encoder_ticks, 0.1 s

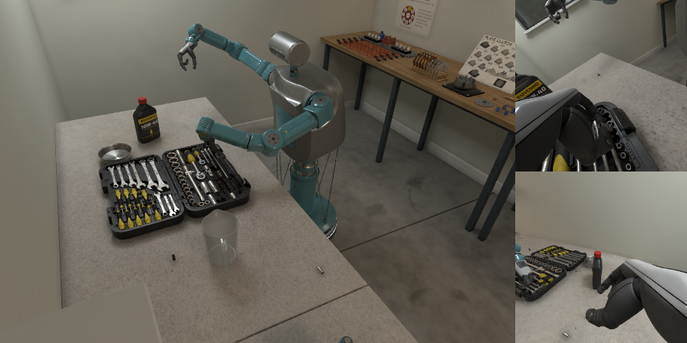R joints 143 76 -100 81 125 -77 18, 520 -393 1141, -5 62 -78, 100 8 0, 21, tips 15 22 124, 15 72 125, 6 44 74. L joints 87 16 -54 60 98 -90 -45, 574 56 904, -22 -5 -97, -2 100 -5, 0, tips 17 -34 106, 19 -55 108, 7 -44 64. Torso joints 193. Base. Camera 1024 1474 1807, -36 -74 -57, -90 43 1
3672,2918,909,2973,3472,1171,2257,21,15,22,124,15,72,125,6,44,74,3033,2232,1431,2734,3162,1023,1539,0,17,-34,106,19,-55,108,7,-44,64,193,0,0,2048

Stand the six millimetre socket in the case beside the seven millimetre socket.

3672,2918,909,2973,3472,1172,2257,20,15,22,124,15,71,125,6,44,74,3031,2231,1431,2734,3161,1025,1538,0,18,-37,104,19,-52,106,7,-44,64,193,0,0,2048
